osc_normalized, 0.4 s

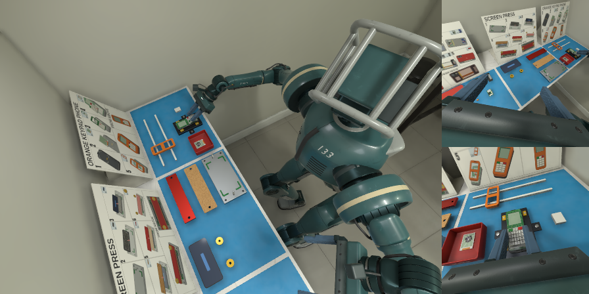R 488 -423 49, 78 20 -59, 24 -97 0, 30. L 280 321 332, 71 -34 -62, -49 -87 -8, 110. Base. Camera 430 344 988, -4 -51 -86, -97 22 -9

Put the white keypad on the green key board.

[-0.007, -0.004, -0.010, 0.000, 0.000, -0.007, 0.56, 0.000, 0.000, 0.000, 0.000, 0.000, 0.000, -1.00, 0.000, 0.000, 0.000]
